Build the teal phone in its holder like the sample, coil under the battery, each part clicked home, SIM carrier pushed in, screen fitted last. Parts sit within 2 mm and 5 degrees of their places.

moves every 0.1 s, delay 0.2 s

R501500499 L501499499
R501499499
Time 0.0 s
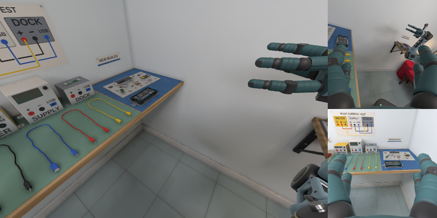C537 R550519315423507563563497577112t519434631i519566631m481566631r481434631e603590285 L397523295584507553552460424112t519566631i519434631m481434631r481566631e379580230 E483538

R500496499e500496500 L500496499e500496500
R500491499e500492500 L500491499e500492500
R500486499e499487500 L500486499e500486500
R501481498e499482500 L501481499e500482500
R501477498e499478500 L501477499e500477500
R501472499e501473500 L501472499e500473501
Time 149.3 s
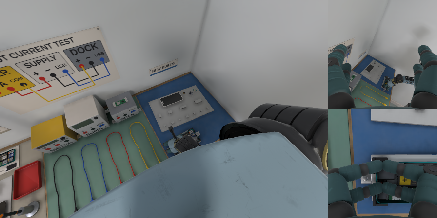C560 R512673297483593532588500548000t519494609i519507609m481506605r481494605e573599228 L386516280573507569565460435112t519566631i519434631m481434631r481566631e382573213 E472560

R504478494e507490493
R503484495m500499499r500501499e506493495
hold
hold
Rr500501500
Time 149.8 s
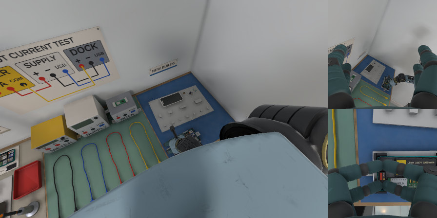C560 R512666296482593533588500548000t519494609i519507609m481507608r481492608e575596226 L386516280573507569565460435112t519566631i519434631m481434631r481566631e382573213 E472560

Rm500499500
Rr500502500
R502497505500501500500t500499500i500500499r500501500
R504492514t500495500i500504499m500503500r500497500
R508488528500502500500t500491500i500508500m500508501r500492501
R511487543500503500500i500508501m500509501r500492501
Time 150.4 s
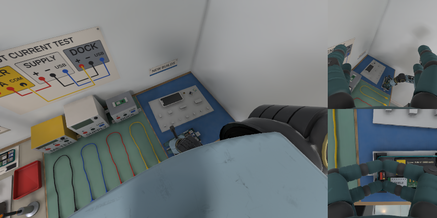C560 R512665296482593533588500548000t519494609i519507609m481507608r481493608e575596225 L386516280573507569565460435112t519566631i519434631m481434631r481566631e382573213 E472560

R514488558500504500500i500506501m500506501e494526536
R516490570500504500500e492531548
R518493578500505500500i500501500e490531556
R519495582500505500500e488528561
R520497583500506500500e487523564
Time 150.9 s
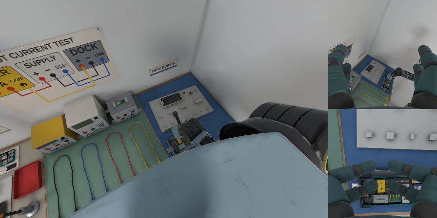C560 R516661315484593533590500544014t519485609i519515609m481515609r481485609e573604237 L386516280572507569565460435112t519566631i519434631m481434631r481566631e382573213 E472560

R520499583501506500500t500501500i500499500m500499500r500501500
R520502583501506500500
R520504583501505500500
R519508582501505500500
R519511582501505500500
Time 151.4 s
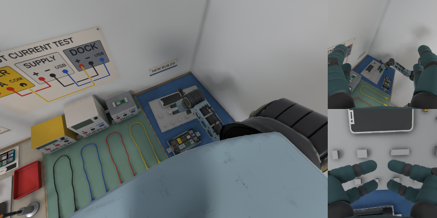C560 R524660349487593534593500537013t519485609i519515609m481515609r481485609e567614263 L386516280572507569565460435112t519566631i519434631m481434631r481566631e382573212 E472560

R518515575501505500500
R516518565501505500500
R513520549
R509520533
R506517518502501499500
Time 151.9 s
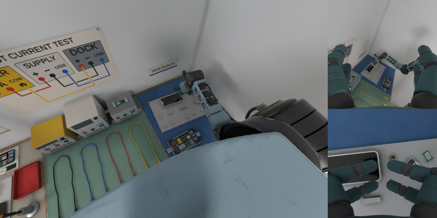C560 R531665382489593534595500530012t519486609i519515609m481514609r481486609e560612290 L386516279572507569565460435112t519566631i519434631m481434631r481566631e382573212 E472560

hold
R502505501
hold
hold
hold
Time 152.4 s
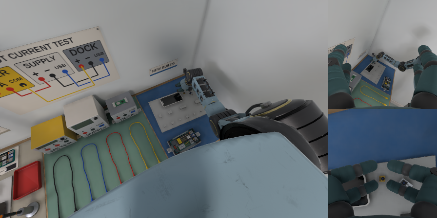C560 R533671391490593536596500528012t519486609i519515609m481514609r481486609e557609298 L386516279572507569565460435112t519566631i519434631m481434631r481566631e382573212 E472560

R501506499
R501510498
R500513498
R500512499
R501510500
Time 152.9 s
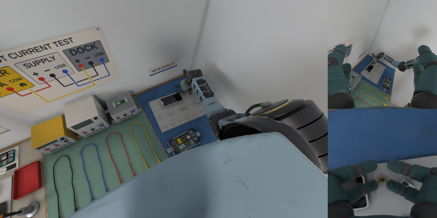C560 R533673391490593536596499529012t519486609i519515609m481514609r481486609e556609298 L386516279573507569565460435112t519566631i519434631m481434631r481566631e382573212 E472560

R501508499
hold
R501502499
hold
hold
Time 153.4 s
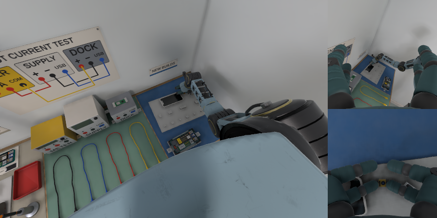C560 R533677391490593536596499529012t519486609i519515609m481514609r481486609e556609298 L386516279573507569565460435112t519566631i519434631m481434631r481566631e382573212 E472560

hold
Rt500505500i500495500m500495500r500505500
hold
Ri500495500m500495500r500505500
Rt500505500i500495500m500495500r500505500
Rt500505501i500495500m500500499r500500499
Ri500495500m500501500r500499500
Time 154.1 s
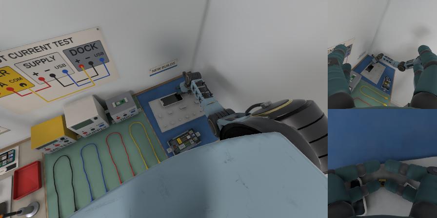C560 R533677391490593536596499529004t519490609i519510609m481510609r481490609e555608298 L386516279573507569565460435112t519566631i519434631m481434631r481566631e382573212 E472560

R501499499t500499499i500499498m500498498r500502498
R501496499t500501498i500497497m500495498r500505498
R501492499
R501489499i500496498m500494498r500506498
R501488499i500498499m500495498r500505498
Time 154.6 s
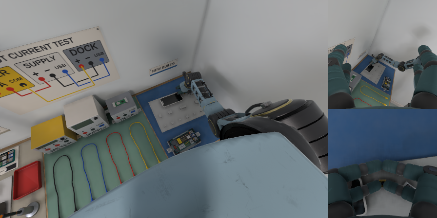C560 R533677391490593536596499529000t519493609i519507609m481509609r481491609e556609298 L386516279573507569565460435112t519566631i519434631m481434631r481566631e382573212 E472560

R500488500
R501491500
R501494500
hold
hold
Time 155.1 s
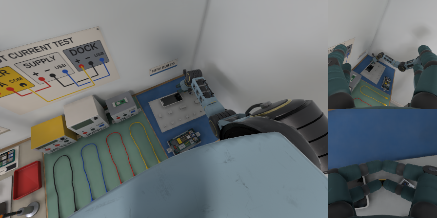C560 R533673391490593536596499529000t519493608i519506608m481509610r481491610e556609298 L386516279573507569565460435112t519566631i519434631m481434631r481566631e382573212 E472560

hold
R499495490499496500500e508501496
R496491479498491498500
R494489464496483496500
R491489451495477495500t500501499
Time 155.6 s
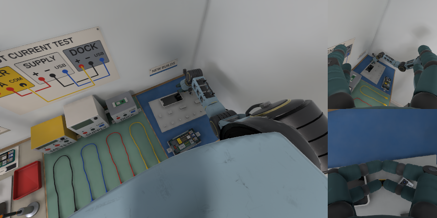C560 R533671390489593535595499531000t519493608i519506609m481509610r481491610e557609297 L386516279573507569565460435112t519566631i519434631m481434631r481566631e382573212 E472560

R489490438494471495500i500499499
R486491429494467495500
R485493423493464496500
R485495421493462496500
R485496420493461498500
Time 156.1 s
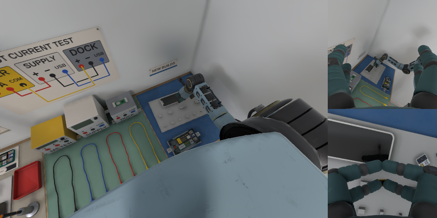C560 R528667367486596525578495563000t519493608i519507609m481509610r481491610e567612285 L386516279573507568565460435112t519566631i519434631m481434631r481566631e382573212 E472560

R485497420494461499500
R485498420494461500500e531488475
R485499420495461502500e530486478
R485501420495462503500e528484480
R485502420495462504500
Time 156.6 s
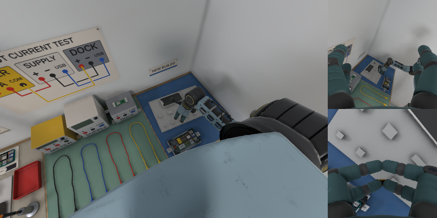C560 R522665337480598510538498592000t519493608i519507609m481509610r481491610e580609271 L386516280573507568565460435112t519566631i519434631m481434631r481566631e382573212 E472560

R485503420496462506500
R485504422496462507500
R487505429497466507500
R489507440498471507500
R492508455498478506500
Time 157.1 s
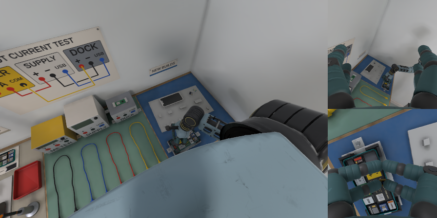C560 R515666301474596490479504598000t519493608i519507609m481509610r481491610e591602263 L386516280573507568565460435112t519566631i519434631m481434631r481566631e382573212 E472560

R495508468498485505500
R497506482499491503500
hold
R501501497
hold
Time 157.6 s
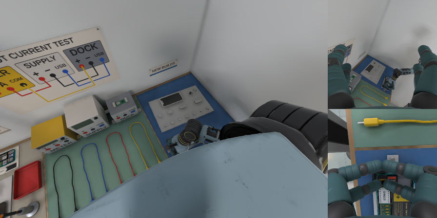C560 R512669285472594481454504589000t519493608i519507609m481509610r481491610e594600261 L386516280573507569565460435112t519566631i519434631m481434631r481566631e382573213 E472560

hold
R501500499
R501501499
R501503499
R502504499501499500500
R502505499
R502505499
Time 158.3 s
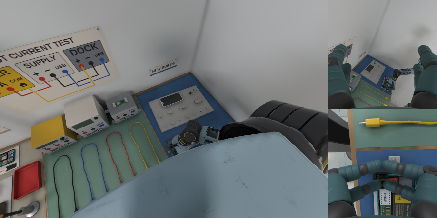C560 R512670284471594481453504588000t519493608i519507609m481509610r481491610e594600261 L386516280573507569565460435112t519566631i519434631m481434631r481566631e382573213 E472560

R501504499
R501503500
hold
hold
hold
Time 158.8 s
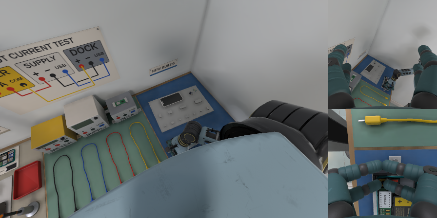C560 R512671284472594482452503588000t519493608i519507609m481509611r481491610e594600261 L386516280573507569565460435112t519566631i519434631m481434631r481566631e382573212 E472560

hold
Rt500498500i500501499m500497497r500502498
Rt500495501i500505500m500502498r500498499
Rt500493500i500507500m500505498r500495499
Rt500494501i500506501m500505499r500495500
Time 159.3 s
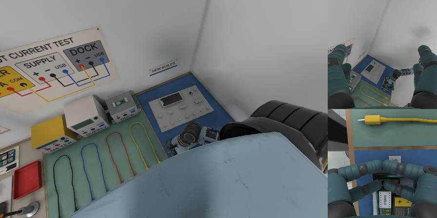C560 R512672285472594482453503588000t519493608i519507608m481509611r481491610e594600261 L386516280573507569565460435112t519566631i519434631m481434631r481566631e382573213 E472560

Rr500495500
R501499499
R501498499r500497501
R501496499r500497501
R501493499r500499501
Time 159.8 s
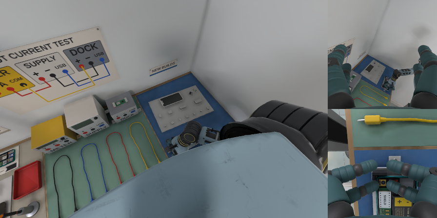C560 R512671284472594482452503588011t519486609i519513609m481514609r481486608e594600261 L386516280573507569565460435112t519566631i519434631m481434631r481566631e382573212 E472560

R501492499r500501500
R501494500
hold
hold
R501499499
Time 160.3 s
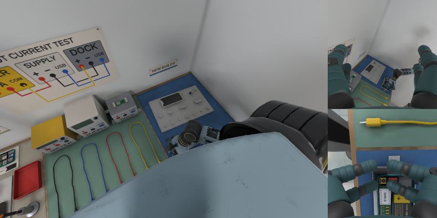C560 R512669284472594482453503588011t519486609i519514609m481514609r481486609e594599261 L386516280573507569565460435112t519566631i519434631m481434631r481566631e382573212 E472560

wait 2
Rt500505500i500495500m500495500r500505500
hold
Rt500505500i500495500m500495500r500505500
Rt500505500i500495500m500495500r500505500
Rt500505500i500495500m500495500r500505500
Rt500503500i500498500m500497500r500503500
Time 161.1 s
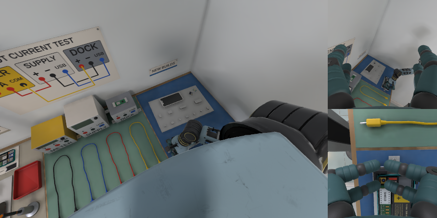C560 R512669284472594482453503588003t519490609i519509609m481510609r481490609e594599261 L386516280573507569565460435112t519566631i519434631m481434631r481566631e382573212 E472560

R502501500500500502500t500502498i500497498m500497498r500503498
R502502499501500504500t500502498i500496498m500497498r500503498
R502504499501500505500
R501506499i500497498
R501508500
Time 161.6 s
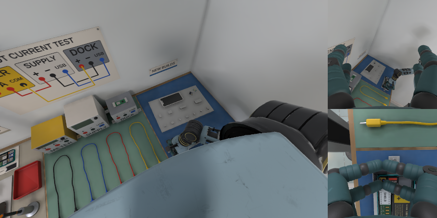C560 R512669284470594482452502588000t519494609i519507609m481507609r481494609e595599261 L386516280573507569565460435112t519566631i519434631m481434631r481566631e382573212 E472560

R500508499
R500509499
R500509499
R500510499i500498498r500502499
R501510499t500501499
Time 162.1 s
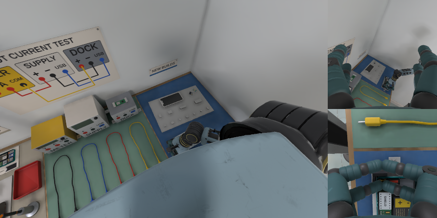C560 R512672284467593483452500588000t519494609i519506609m481506608r481494608e595599261 L386516280573507569565460435112t519566631i519434631m481434631r481566631e382573213 E472560

R501510499m500499501
Rr500501502
R502506499
R502500500i500498499
R503495500t500501499m500499503
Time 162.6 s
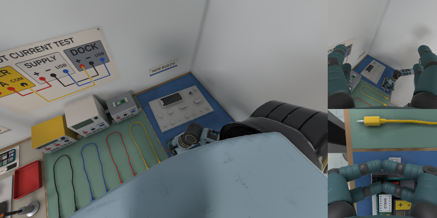C560 R511673285468593484453499588000t519494609i519506609m481506605r481494605e594599261 L386516280573507569565460435112t519566631i519434631m481434631r481566631e382573213 E472560

R503489500i500499499r500500502
R504484501
R505479501m500499499
R505481501m500499499
R504488501
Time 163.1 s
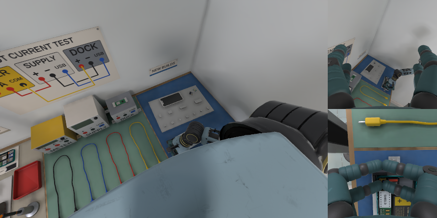C560 R512670284468593483453500588000t519494609i519507609m481507608r481493608e596598261 L386516280573507568565460435112t519566631i519434631m481434631r481566631e382573212 E472560

hold
Rr500502499
hold
hold
hold
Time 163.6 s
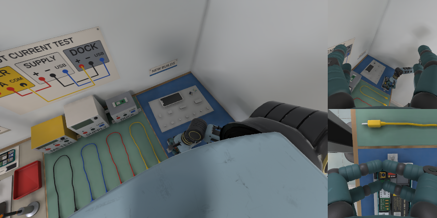C560 R513665285467593483452500588000t519494609i519507609m481507608r481493608e598596262 L386516280573507569565460435112t519566631i519434631m481434631r481566631e382573213 E472560

Rm500498499
R502497504t500499500i500500499m500500499r500500499
R505493512500503500500t500493500i500506500m500506501r500494501
R509489526500506500500t500487500i500513500m500512501r500488501
R513488539501510500500t500487500i500514501m500513501r500486501
R516489553501513501500i500510500
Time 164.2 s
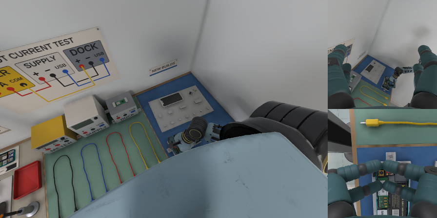C560 R514664287467593483454500589003t519490609i519509609m481509608r481491608e598596262 L386516280573507569565460435112t519566631i519434631m481434631r481566631e382573213 E472560

R519490564501516501500i500505500r500495500
R521492572501517502500
R523495575502518502500
R523497576502519502500t500501500i500499500
R523499576502519502500
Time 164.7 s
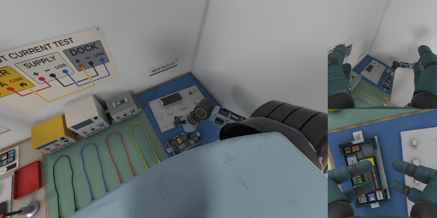C560 R520660312463592490473499596026t519479609i519521609m481521609r481479609e599595268 L386516280572507569565460435112t519566631i519434631m481434631r481566631e381573212 E472560

R523500576501519503500
R523502576501519503500
R522504576501519504500
R522506575501518504500
R522509575501518504500
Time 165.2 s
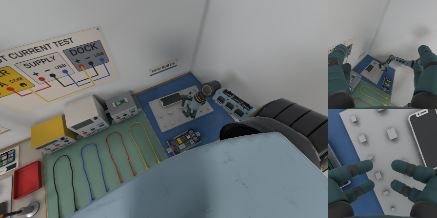C560 R530660344458591502500498600024t519480609i519520609m481521609r481479609e595598279 L386516280572507569565460435112t519566631i519434631m481434631r481566631e381573212 E472560

R523512575501518504500
R521515569500517504500
R518517560500515504500
R513519545501511503500
R509519531501508501500
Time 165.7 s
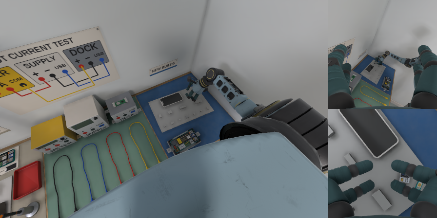C560 R538664376454588512525500597024t519480609i519520609m481521609r481479609e584600294 L386516280572507569565460435112t519566631i519434631m481434631r481566631e381573212 E472560

R505516517501505500500
hold
hold
hold
R501500499
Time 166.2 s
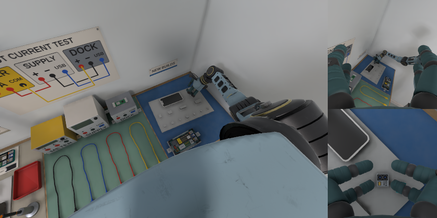C560 R541670387453587517534500594024t519480609i519520609m481521609r481479609e574599305 L386516279572507569565460435112t519566631i519434631m481434631r481566631e382573212 E472560

hold
R501501499
R501505499
R500509499
R500511499
R500511499
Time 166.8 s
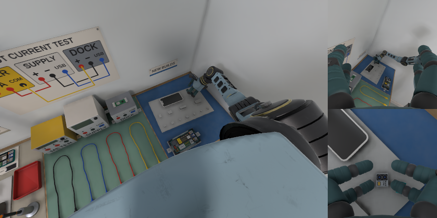C560 R542671387453587517534500594024t519480609i519520609m481521609r481479609e574599305 L386516279573507569565460435112t519566631i519434631m481434631r481566631e382573212 E472560

R501510499
R501508499
hold
hold
hold
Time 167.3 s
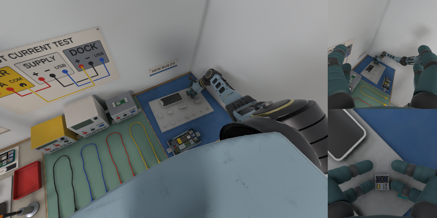C560 R542676387453587517534500594024t519480609i519520609m481521609r481479609e571599306 L386516279573507569565460435112t519566631i519434631m481434631r481566631e382573212 E472560

hold
Rt500505500i500495500m500495500r500505500
hold
Rt500505500i500495500m500495500r500505500
Rt500505500i500495500m500495500r500505500
Rt500505500i500495500m500495500r500505500
Rt500505500i500495500m500499500r500505500
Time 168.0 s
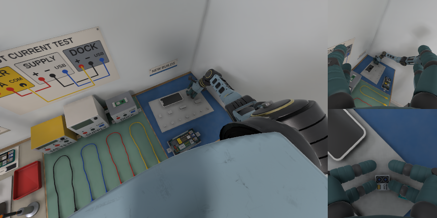C560 R542676387453587517534500594014t519485609i519515609m481516609r481484609e571599306 L386516279573507569565460435112t519566631i519434631m481434631r481566631e382573212 E472560

Rt500505500i500495500m500501500r500501500
Rt500505500i500495500r500500499
Rt500505500i500495500m500500499
Rt500504500i500495500
Rt500501499i500498498m500496498r500504498
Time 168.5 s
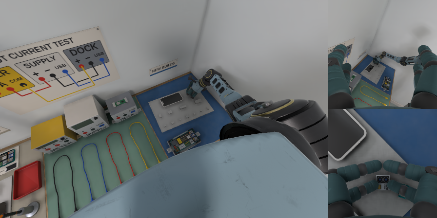C560 R542676387453587517534500594000t519493609i519508609m481516609r481486609e571599307 L386516279573507569565460435112t519566631i519434631m481434631r481566631e382573212 E472560

Ri500498498r500505499
R501498499t500501498
R501496499m500495499
R500492499m500495498r500505498
R500489499
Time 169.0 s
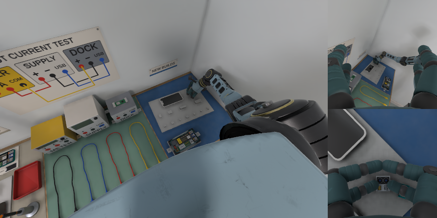C560 R542676387453587517534500594000t519494609i519507609m481516609r481486610e571599307 L386516279573507569565460435112t519566631i519434631m481434631r481566631e382573212 E472560

R500487499
R501487499
R501490499
hold
hold
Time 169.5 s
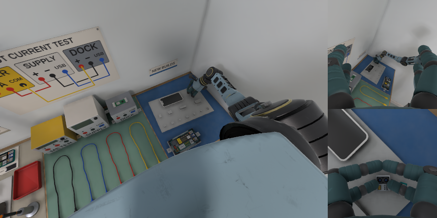C560 R542672387453587517534500594000t519494609i519507609m481515610r481486610e573599305 L386516279573507568565460435112t519566631i519434631m481434631r481566631e382573212 E472560

hold
R497495491500498500500
R493490480500495499500
R488487464500491498500
R484487451500487498500
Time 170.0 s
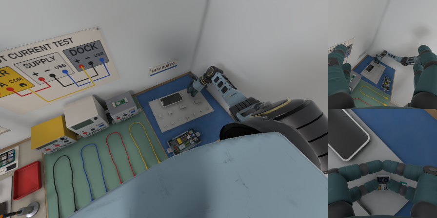C560 R541670386453587517533500594000t519494609i519507609m481515610r481486610e574600304 L386516279573507569565460435112t519566631i519434631m481434631r481566631e382573212 E472560

R479489438500484497500
R475491429499481498500
R472493423499480498500
R471494421499479499500
R471496420499478499500
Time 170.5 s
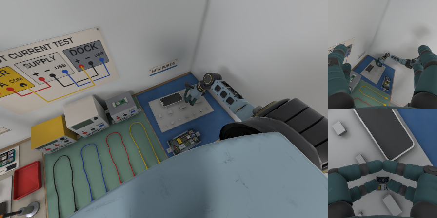C560 R533665363455589508514498599000t519494609i519507609m481515610r481486610e585602291 L386516279573507568565460435112t519566631i519434631m481434631r481566631e381573212 E472560

R472497420499478500500
R472499420498478500500
R472500420498479501500
R471502420498478501500
R472503422498479502500
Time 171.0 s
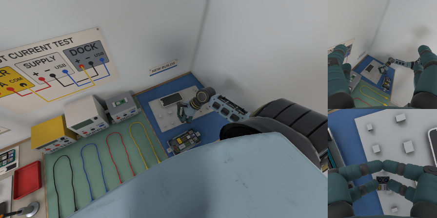C560 R522664333456590495486498599000t519494609i519507609m481515610r481486610e593600277 L386516280573507568565460435112t519566631i519434631m481434631r481566631e382573212 E472560

R475505430498481503500
R479506440498484503500
R484508455499488502500
R489509468499491502500
R495507482
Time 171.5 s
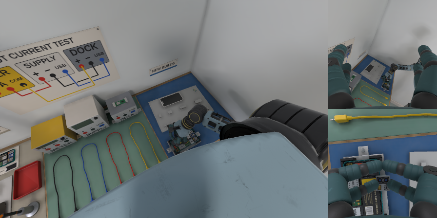C560 R511666303458589482459500591000t519494609i519507609m481515610r481486610e595599269 L386516280573507568565460435112t519566631i519434631m481434631r481566631e382573212 E472560

hold
Rt500501499
R501500499
hold
Ri500499499
hold
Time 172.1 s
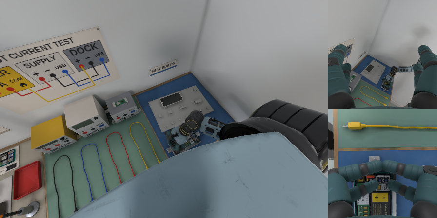C560 R508668294458588477452500588000t519494608i519507609m481515610r481486610e594600267 L386516280573507569565460435112t519566631i519434631m481434631r481566631e382573212 E472560

R501501500500499500500
R501503500
R501505499
R501505499
R501504499
hold
R501501500
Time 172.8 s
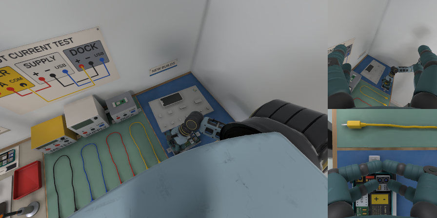C560 R508670294458588477452500587000t519494608i519507609m481515610r481486610e593600267 L386516280573507569565460435112t519566631i519434631m481434631r481566631e382573212 E472560

Ri500498499
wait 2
Rt500500499i500499499m500496498r500504497
Rt500495500i500504500m500499498r500501498
R501500499t500490501i500509501m500502499r500497499
Rt500489501i500511501m500503499r500496499
Rr500495500
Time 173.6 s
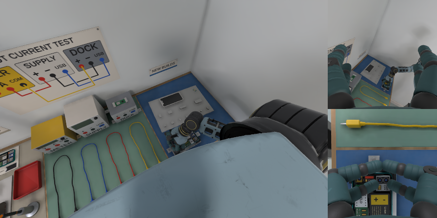C560 R508670294458588477452500588000t519493608i519507609m481515610r481486610e593601267 L386516280573507569565460435112t519566631i519434631m481434631r481566631e382573212 E472560

Rr500497500
Rt500499500
hold
R501498500
R501496500
R501494499e500500497
